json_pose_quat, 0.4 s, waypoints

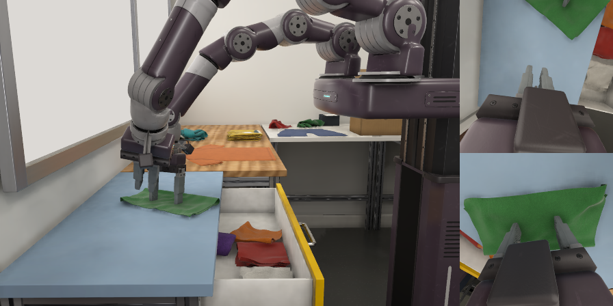R 561 -18 816, 5 12 -99, 91 -41 -1, 70. L 560 209 921, 19 -44 -88, -98 -1 -20, 18. Base. Camera 376 994 1136, 1 -98 -19, -100 -1 -1
{"right": {"position": [0.561, -0.018, 0.816], "rotation": [0.038, -0.839, -0.541, -0.053], "gripper": 0.070}, "left": {"position": [0.560, 0.209, 0.921], "rotation": [0.088, 0.672, -0.698, 0.231], "gripper": 0.018}, "base": [0.000, 0.000, 0.000]}

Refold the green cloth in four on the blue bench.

{"right": {"position": [0.563, -0.026, 0.815], "rotation": [0.055, -0.683, -0.727, -0.045]}}
